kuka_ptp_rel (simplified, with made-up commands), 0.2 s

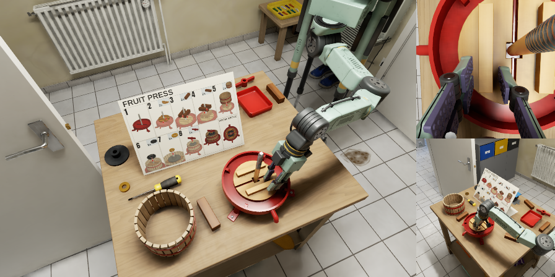R joints -54 93 74 72 -88 -86 11, 886 170 104, 33 -11 -94, -47 -88 -6, 31. Torso joints 591. Base. Camera 1299 290 857, -44 -42 -80, -65 76 -4

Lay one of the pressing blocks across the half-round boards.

PTP_REL {A1 0.22, A2 1.40, A3 -0.51, A4 -0.64, A5 -1.04, A6 -0.89, A7 0.07}
GRIP(61.7)
